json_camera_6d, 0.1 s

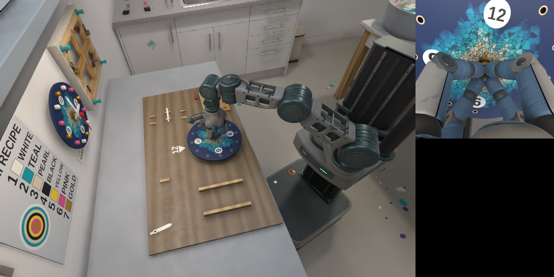R 28 -20 1008, 6 63 78, 34 -74 57, 6, tips 0 -13 154, 13 0 155, 0 12 154, -12 0 154. Base. Camera 839, -6 -63 -77
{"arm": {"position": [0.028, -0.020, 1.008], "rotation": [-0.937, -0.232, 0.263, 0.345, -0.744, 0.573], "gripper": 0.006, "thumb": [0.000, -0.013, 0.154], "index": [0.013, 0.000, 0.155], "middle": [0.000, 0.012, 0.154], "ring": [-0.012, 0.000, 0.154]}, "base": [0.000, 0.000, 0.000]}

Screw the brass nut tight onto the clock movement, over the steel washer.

{"arm": {"position": [0.028, -0.018, 1.011], "rotation": [-0.652, -0.562, 0.509, 0.756, -0.539, 0.373], "gripper": 0.000, "thumb": [0.000, -0.002, 0.148], "index": [-0.007, 0.000, 0.141], "middle": [0.000, -0.008, 0.141], "ring": [0.009, 0.000, 0.141]}, "base": [0.000, 0.000, 0.000]}
